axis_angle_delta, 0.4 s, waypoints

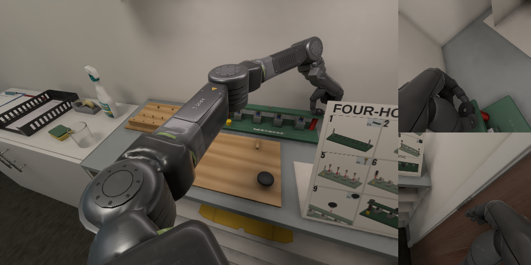R 348 -365 311, 0 0 -100, 100 0 0, 96, tips 15 -12 123, 21 106 124, 4 106 125, -13 107 122, -28 104 102. L 674 346 104, 0 0 -100, -71 70 0, 11, tips 18 -27 124, 16 -63 124, 7 -45 63, -10 -43 56, -22 -42 51. Base. Head 62 39. Camera 72 74 492, 31 69 -66, 88 -47 -7

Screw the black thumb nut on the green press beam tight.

right position: 0.1 0.0 0.0; rotation: 0.37 0.93 -0.05 0.1
left position: 0.3 0.4 0.1; rotation: 0.63 -0.77 -0.02 0.3; gripper: 1.3; thumb: 0.0 0.1 0.0; index: 0.0 -0.1 0.0; middle: 0.0 0.0 0.0; ring: 0.0 0.0 0.0; little: 0.0 0.0 0.0
base: 0.0 0.0 0.0
head: -0.2 0.0
